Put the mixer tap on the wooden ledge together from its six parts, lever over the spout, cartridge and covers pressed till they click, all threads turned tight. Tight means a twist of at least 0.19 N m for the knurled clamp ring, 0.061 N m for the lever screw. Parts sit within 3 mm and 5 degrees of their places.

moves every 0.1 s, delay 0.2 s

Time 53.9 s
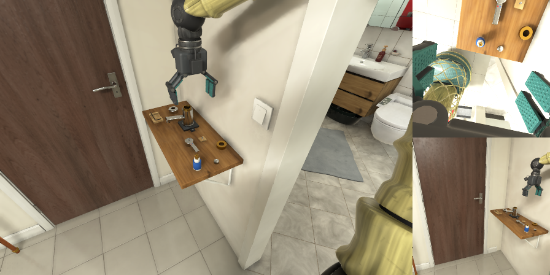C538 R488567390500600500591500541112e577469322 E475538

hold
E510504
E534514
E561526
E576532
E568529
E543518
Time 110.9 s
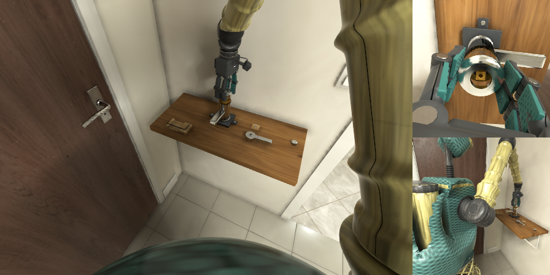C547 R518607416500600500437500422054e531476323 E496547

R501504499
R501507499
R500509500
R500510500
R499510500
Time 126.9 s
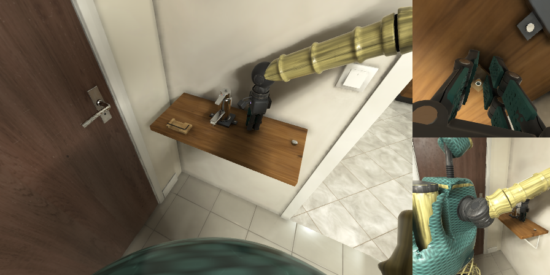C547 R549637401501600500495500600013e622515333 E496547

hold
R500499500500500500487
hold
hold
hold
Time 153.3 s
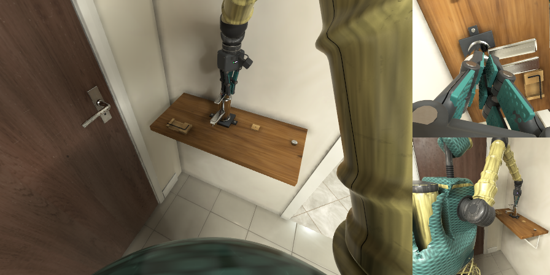C547 R520600413501600500413500450006e521473316 E496547

R500500500500497500507
R502498502500477501500
R504497504500457501500
R506497507500448500500
R504498507500446500500e547501512
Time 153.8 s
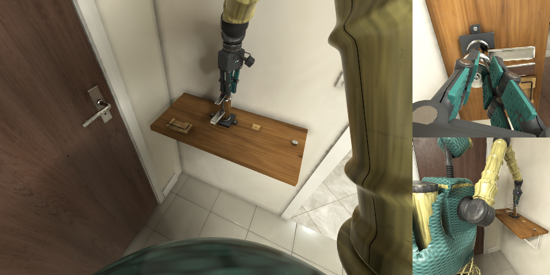C547 R521600413500600500428500430017e525472317 E496547

R501499506500447500500e549504513
R501500507500447500500
R499500507499447501500
R497500506499447501500
R496500505500447500500e539513513
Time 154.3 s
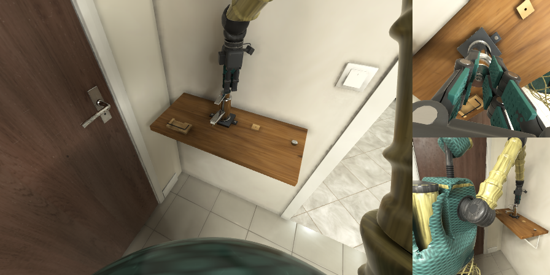C547 R522599417500600500523500403017e549473323 E496547

R495500505500446500500e538516513
R494500504500446501500e534517513
R493501503500447501500e532518512
R493500500500447500500e530518511
R493500499500447500500e528519510
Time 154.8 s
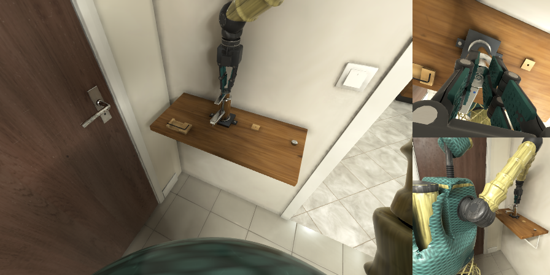C547 R520599420500600500592500461017e570481330 E496547

R493500498500446501500e527519510
R494501496499446501496e525519510
R495500495500446500500e524519508
R495500495500447500500e523520508
R496500494500447500500e522520507
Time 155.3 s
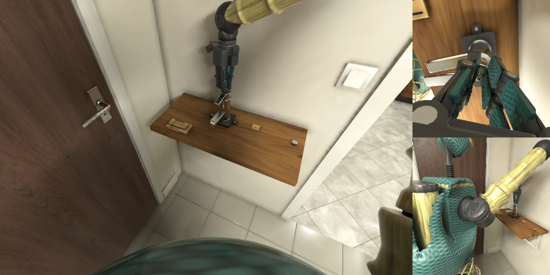C547 R516599419500600500574500568013e585492335 E496547

R498501493500446501500e521519506
R499501493499446501500e521519505
R501499493500446500500e520519505
R502500493500447500500e520519504
R503501494500448501500e518518503
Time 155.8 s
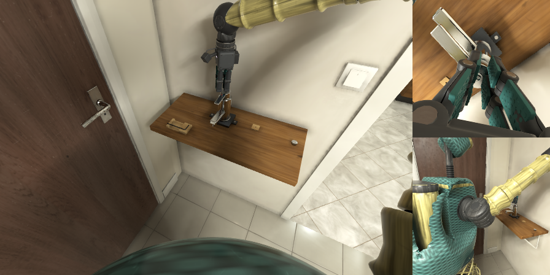C547 R515599416500600500479500598013e597502339 E496547

R504506495499455501500e516519504
R503509497499466501487e511518505
R501508499499482501500e506511504
R500507499499494500500e501505503
hold
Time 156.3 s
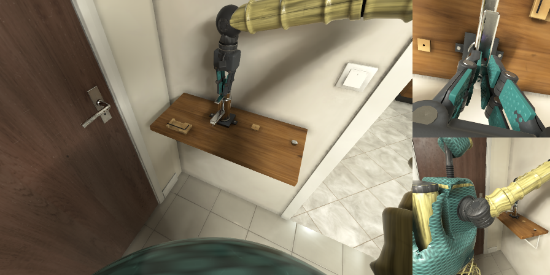C547 R517600413499600500414499552007e607512341 E496547

R499507500499505500500
R497507502499524500500
R495507504499544500500e486489500
R495507505499553500500e484487499
R496507506499555501500e483485498
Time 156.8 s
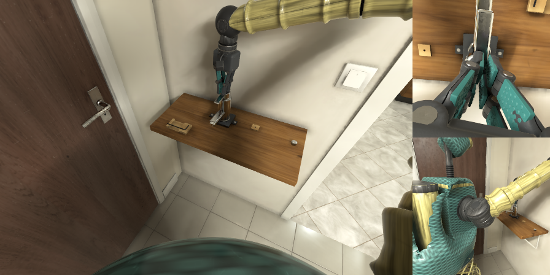C547 R516600414499600500428499569006e605511341 E496547

R498507506499556501500e481483497
R499507507500556500500e480483497
R501507507500555500500e480483496
R502507506500555501500e479482495
R503507506500556500500e478482494
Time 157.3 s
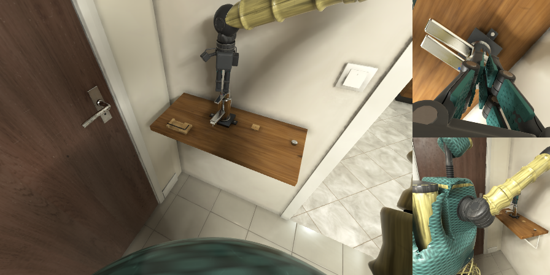C547 R515600417499600501522499597006e596501339 E496547

R504507505500556500500
R505507504500555500500
R506507502501555500500e473481491
R506507501501556500500e472481491
R507507500500556500500e469481491
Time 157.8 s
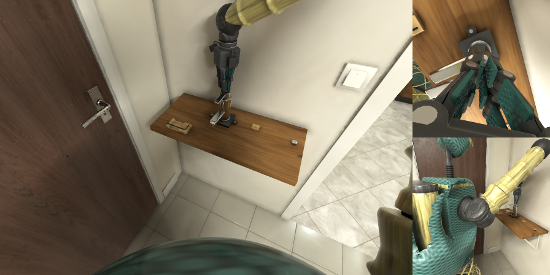C547 R517600420500600501595500531006e583490335 E496547

R506507498500555499500e466482490
R505507497501555499500e464484489
R505507496501556499500e461485489
R504507495500556499500
R502507494500556499500
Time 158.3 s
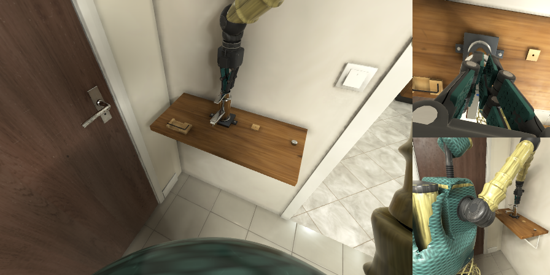C547 R521600419500600501575500434006e567480329 E496547

R501507493500555499500
R500507493500555499500e454494490
R498507493499556498500e454497491
R497507493499556499500
R496507494499554499500
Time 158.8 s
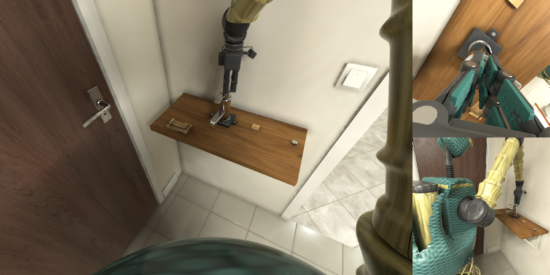C547 R522600416500600500480500402006e545473322 E496547

R495507496499546499500
R495507497499535499500
R497507498499520499500
Re494504503
R499507500
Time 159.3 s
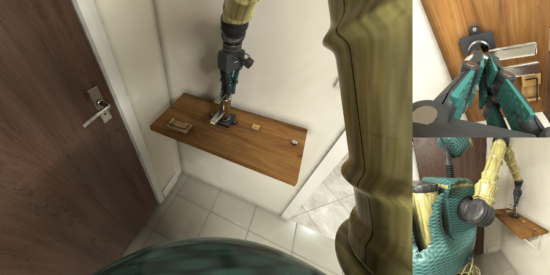C547 R520600413500600500415500447006e523473317 E496547

R499507500498501500500
hold
hold
R499503500500501500510
R499500500500497500500
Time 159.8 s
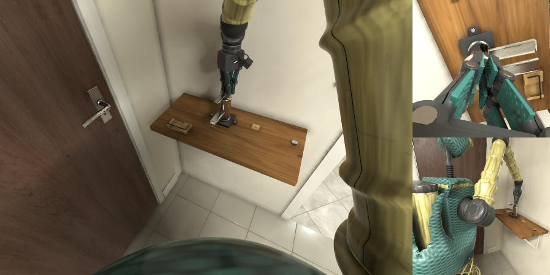C547 R520600413500600500414500450006e522473317 E496547

R502498502500478500500
R505497504499457501500e540496508
R506497506499448501500e549498511
R504499507500447500500e547501512
R501500507500447500500e545504512
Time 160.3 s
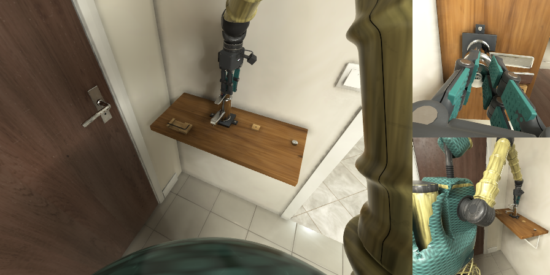C547 R521599414500600500444500417017e531472318 E496547

R499499507500447500500e544507513
R499499507500447501500
R498500506500447501500
R496501505500447500500
R494500504500446500500e536517513
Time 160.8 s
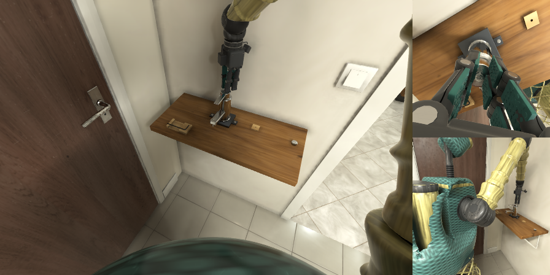C547 R522599418500600500542500409017e555475325 E496547

R494500503499446500500e537519513
R495500503500447501500e533519513
R493501502500447501500e529519512
R492501499500447500500e527520511
R493500497500447500500e525519510
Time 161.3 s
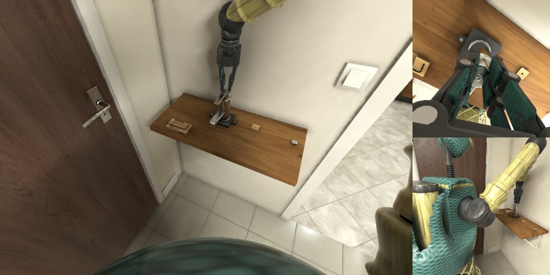C547 R519599420500600500600500491017e575484331 E496547

R494500496500446500496e524519509
R494500495500446501500e523520509
R495500495499447501500e522520508
R497500494500447500500e521520507
R498500493500446500500e521519506
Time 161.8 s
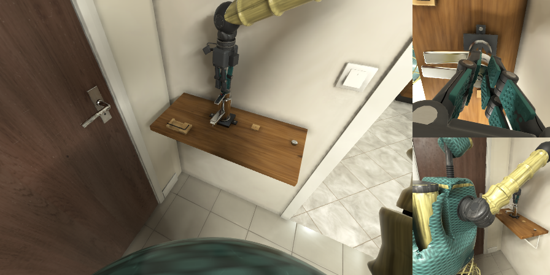C547 R516599418500600500566500575013e589495337 E496547

R499500493500446500500e520519506
R500500493500447501500e520519504
R502501493499447501500e519520504
R504501494499448500500e518519504
R504506496499455501500e515518504
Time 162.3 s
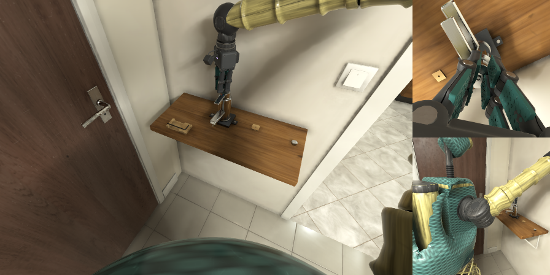C547 R515599415500600500469500595013e600505340 E496547

R503510497499466501488e511517504
R501507498499481501500
R500507499499494500500
hold
R499507500499505500500
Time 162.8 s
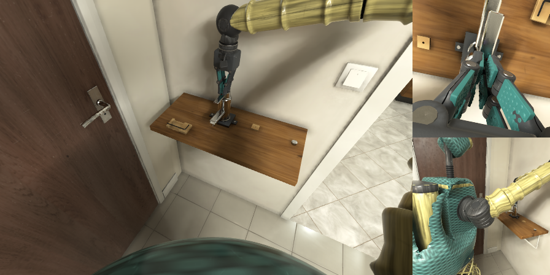C547 R517600413499600500413499550007e607513341 E496547

R497507501499524500500
R495507503499544500500e487488500
R495507505499553500500e485486499
R496507506499555500500e483485498
R497507506499555500500e482484498
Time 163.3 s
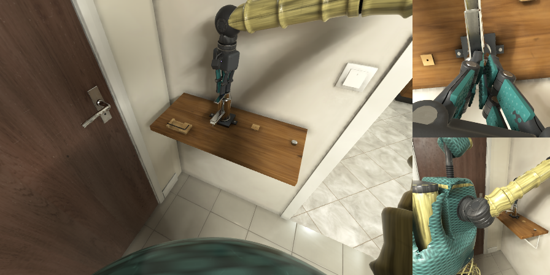C547 R516600414499600500435499576006e604510341 E496547

R499507507500555501500e481483497
R500507507500556501500e480482496
R502507506500556500500e479483495
R503507506500555500500e478482494
R504507505500555500500e477482494
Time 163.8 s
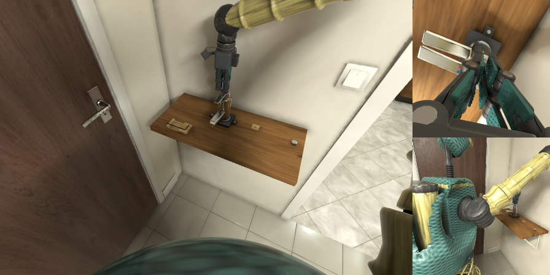C547 R515600418499600501542500591006e594500339 E496547

R505507504501555500500e476481493
R506507503501556500500
R506507501500556500500
R506507500500555500500e469482490
R506507499501555499500e468483490
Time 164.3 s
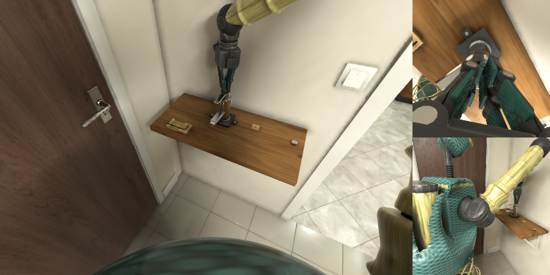C547 R518600420500600501600500510006e581489335 E496547

R506507497501556499500e465483490
R505507496500556499500e462483489
R504507495500556499500e458485489
R503507494500555499500e456487489
R501507493500555498500e454490489
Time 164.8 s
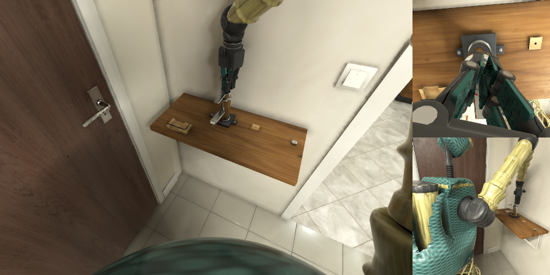C547 R521600419500600501567500426006e565479328 E496547

R500507493500556498500e453493490
R498507493499555499500
R497507494499555499500
R496507494499554499500
R495507495499546498500e458504494
